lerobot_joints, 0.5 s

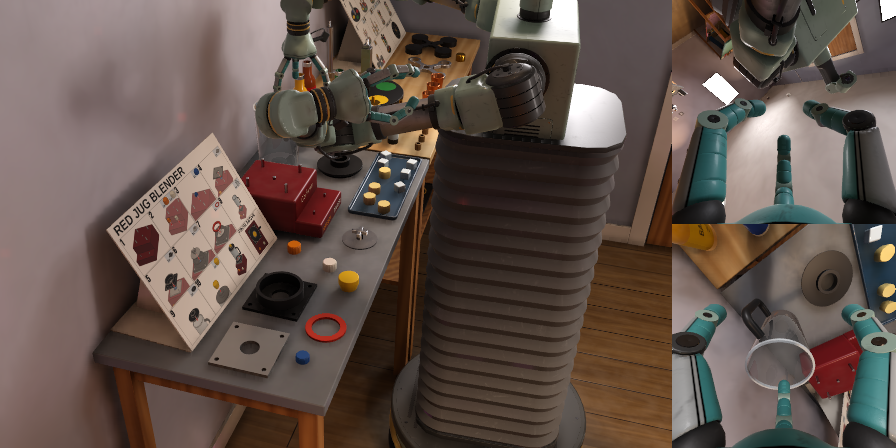R joints 95 34 -100 71 -115 101 69, 606 -261 228, 0 0 -100, -42 91 0, 138, tips 0 -77 147, 67 39 147, -67 39 147. L joints 69 -4 58 104 -81 161 63, 236 312 517, -81 -58 8, 59 -81 9, 49, tips 0 33 147, 28 -16 146, -28 -16 146. Torso joints 465. Base. Camera 57 1598 1084, 19 -81 -56, -97 -23 0
{"right_j1.pos": 95.0, "right_j2.pos": 34.2, "right_j3.pos": -100.5, "right_j4.pos": 70.7, "right_j5.pos": -114.9, "right_j6.pos": 101.2, "right_j7.pos": 69.4, "right_grip.pos": 97, "right_thumb_x.pos": 0.0, "right_thumb_y.pos": -76.8, "right_thumb_z.pos": 146.7, "right_index_x.pos": 66.6, "right_index_y.pos": 38.6, "right_index_z.pos": 146.7, "right_middle_x.pos": -66.5, "right_middle_y.pos": 38.6, "right_middle_z.pos": 146.7, "left_j1.pos": 69.3, "left_j2.pos": -4.3, "left_j3.pos": 57.9, "left_j4.pos": 104.0, "left_j5.pos": -81.3, "left_j6.pos": 160.7, "left_j7.pos": 62.6, "left_grip.pos": 35, "left_thumb_x.pos": 0.0, "left_thumb_y.pos": 32.9, "left_thumb_z.pos": 146.6, "left_index_x.pos": 28.0, "left_index_y.pos": -16.0, "left_index_z.pos": 146.3, "left_middle_x.pos": -28.3, "left_middle_y.pos": -16.4, "left_middle_z.pos": 146.4, "t1.pos": 464.7, "forward.pos": 0.0, "left.pos": 0.0, "turn_left.pos": 0.0}

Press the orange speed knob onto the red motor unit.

{"right_j1.pos": 95.0, "right_j2.pos": 34.2, "right_j3.pos": -100.5, "right_j4.pos": 70.7, "right_j5.pos": -114.9, "right_j6.pos": 101.2, "right_j7.pos": 69.4, "right_grip.pos": 97, "right_thumb_x.pos": 0.0, "right_thumb_y.pos": -76.7, "right_thumb_z.pos": 146.8, "right_index_x.pos": 66.8, "right_index_y.pos": 38.8, "right_index_z.pos": 146.5, "right_middle_x.pos": -66.8, "right_middle_y.pos": 38.8, "right_middle_z.pos": 146.6, "left_j1.pos": 46.3, "left_j2.pos": 22.3, "left_j3.pos": 21.3, "left_j4.pos": 106.6, "left_j5.pos": -95.6, "left_j6.pos": 160.9, "left_j7.pos": -1.0, "left_grip.pos": 35, "left_thumb_x.pos": 0.0, "left_thumb_y.pos": 33.1, "left_thumb_z.pos": 146.7, "left_index_x.pos": 28.5, "left_index_y.pos": -16.2, "left_index_z.pos": 146.4, "left_middle_x.pos": -28.1, "left_middle_y.pos": -16.1, "left_middle_z.pos": 146.4, "t1.pos": 465.1, "forward.pos": 0.1, "left.pos": 0.0, "turn_left.pos": 0.0}
